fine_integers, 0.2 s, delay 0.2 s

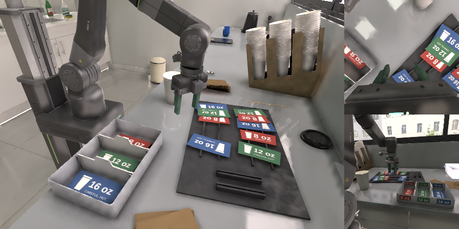R 520 -58 100, -4 3 -100, 62 79 0, 66. Base. Camera 630 -626 448, -22 80 -55, 96 29 4
52042,-5777,10049,-10098,-29200,-230,6605,0,0,0

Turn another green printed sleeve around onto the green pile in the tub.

55089,3585,8901,845,-31292,16,6689,-5,-18,-1
